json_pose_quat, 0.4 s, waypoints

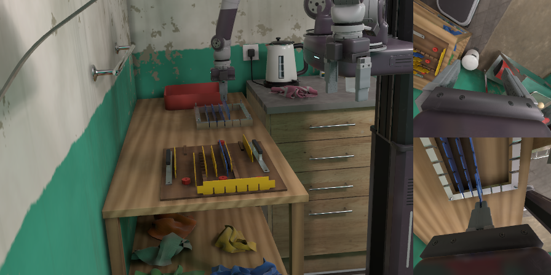R 396 -418 127, 0 1 -100, -100 0 0, 2. L 187 433 318, -1 0 -100, -35 94 0, 94. Base. Camera 560 1507 571, -4 -95 -30, -100 6 -6
{"right": {"position": [0.396, -0.418, 0.127], "rotation": [0.006, -0.707, 0.707, 0.004], "gripper": 0.002}, "left": {"position": [0.187, 0.433, 0.318], "rotation": [0.003, 0.178, -0.984, 0.001], "gripper": 0.094}, "base": [0.000, 0.000, 0.000]}

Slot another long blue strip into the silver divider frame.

{"right": {"position": [0.357, -0.561, 0.127], "rotation": [0.003, -0.707, 0.707, 0.001], "gripper": 0.000}, "left": {"position": [0.186, 0.433, 0.318]}}
